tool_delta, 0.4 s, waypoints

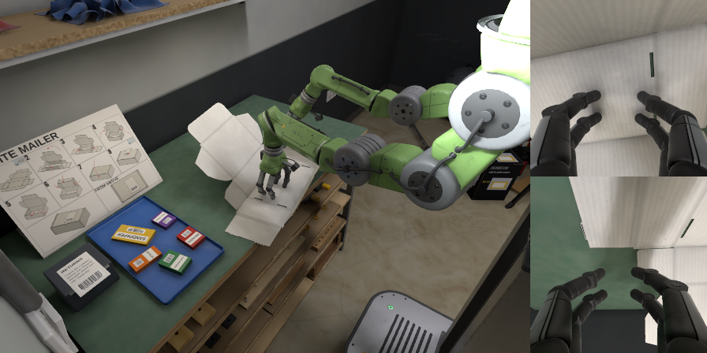R 61 648 1121, -48 86 16, -40 -5 -92, 35, tips 18 -25 147, 18 26 147, -18 25 147, -18 -25 146. L 6 709 825, 0 100 1, -60 0 -80, 50, tips 19 33 147, 18 -33 146, -18 -33 146, -18 33 146. Base. Camera 727, -2 62 78, 100 4 0

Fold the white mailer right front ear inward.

R500486543503496499500t500500500i500500500r500500500 L489508494500500490499t500500500i500500500m500500500r500499501 B500500500
